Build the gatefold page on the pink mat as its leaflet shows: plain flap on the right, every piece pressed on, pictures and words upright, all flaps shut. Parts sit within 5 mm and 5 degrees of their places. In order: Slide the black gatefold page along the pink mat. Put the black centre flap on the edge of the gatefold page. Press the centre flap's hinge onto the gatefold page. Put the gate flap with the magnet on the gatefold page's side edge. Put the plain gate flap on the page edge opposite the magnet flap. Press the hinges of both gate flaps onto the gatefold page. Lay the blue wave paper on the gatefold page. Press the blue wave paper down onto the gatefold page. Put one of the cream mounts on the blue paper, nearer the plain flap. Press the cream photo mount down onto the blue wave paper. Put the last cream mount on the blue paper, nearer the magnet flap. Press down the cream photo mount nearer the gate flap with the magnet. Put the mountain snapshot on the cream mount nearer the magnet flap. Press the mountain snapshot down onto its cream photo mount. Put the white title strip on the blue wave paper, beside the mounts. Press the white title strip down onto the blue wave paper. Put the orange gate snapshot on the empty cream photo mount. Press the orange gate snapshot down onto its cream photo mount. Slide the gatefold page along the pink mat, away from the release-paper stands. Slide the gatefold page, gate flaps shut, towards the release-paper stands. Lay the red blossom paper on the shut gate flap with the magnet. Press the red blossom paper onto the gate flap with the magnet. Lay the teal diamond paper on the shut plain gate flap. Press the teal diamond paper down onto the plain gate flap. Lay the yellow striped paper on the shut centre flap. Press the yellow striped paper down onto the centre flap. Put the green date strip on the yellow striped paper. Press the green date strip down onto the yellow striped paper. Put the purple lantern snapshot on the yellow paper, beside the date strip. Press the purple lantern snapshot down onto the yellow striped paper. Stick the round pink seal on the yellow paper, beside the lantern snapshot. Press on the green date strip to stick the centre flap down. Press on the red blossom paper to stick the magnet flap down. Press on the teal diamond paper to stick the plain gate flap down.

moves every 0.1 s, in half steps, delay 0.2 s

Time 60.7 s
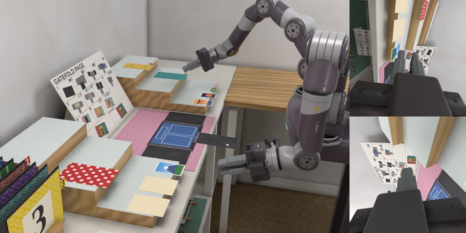C524 R515632679409541491540591506000e601560651 L538644480408531523470405507014e596558473

R492464635500528509500
R491464633501526508500
R491466629501526508500
R494470616501524506500
R496476589501520506500
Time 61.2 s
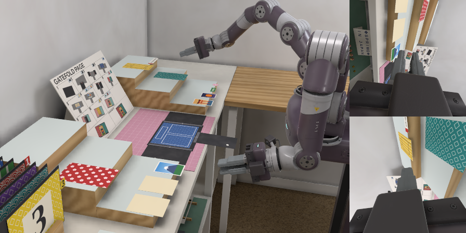C524 R512624713407534511534594497000e601568661 L538644480408531523470405507014e596558473

R498482560501514506500
R500488529
hold
hold
hold
